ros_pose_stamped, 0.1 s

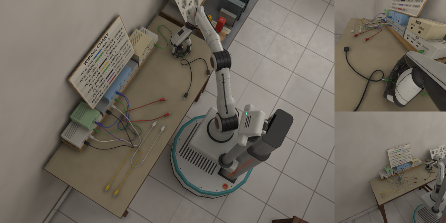R 510 -275 -3, -36 27 -89, 60 80 1, 0, tips 25 51 154, 26 77 156, 9 62 93, -14 58 83, -30 58 75. Base. Camera 127 744 1973, 13 -31 -94, -85 -52 6
pose: {position: {x: 0.5101, y: -0.2751, z: -0.0028}, orientation: {x: -0.305, y: -0.924, z: -0.075, w: 0.217}}
gripper: {position: 0.0000}
thumb: {thumb_x: 0.0251, thumb_y: 0.0515, thumb_z: 0.1535}
index: {index_x: 0.0262, index_y: 0.0773, index_z: 0.1559}
middle: {middle_x: 0.0093, middle_y: 0.0618, middle_z: 0.0931}
ring: {ring_x: -0.0138, ring_y: 0.0584, ring_z: 0.0830}
little: {little_x: -0.0303, little_y: 0.0579, little_z: 0.0749}
base: {forward: 0.0000, left: 0.0000, turn_left: 0.000}

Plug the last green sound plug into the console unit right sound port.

pose: {position: {x: 0.5103, y: -0.2748, z: -0.0037}, orientation: {x: -0.304, y: -0.924, z: -0.075, w: 0.217}}
thumb: {thumb_x: 0.0251, thumb_y: 0.0592, thumb_z: 0.1506}
index: {index_x: 0.0272, index_y: 0.0697, index_z: 0.1519}
middle: {middle_x: 0.0093, middle_y: 0.0628, middle_z: 0.0894}
ring: {ring_x: -0.0147, ring_y: 0.0595, ring_z: 0.0794}
little: {little_x: -0.0304, little_y: 0.0591, little_z: 0.0724}
base: {forward: 0.0001, left: -0.0002, turn_left: 0.000}
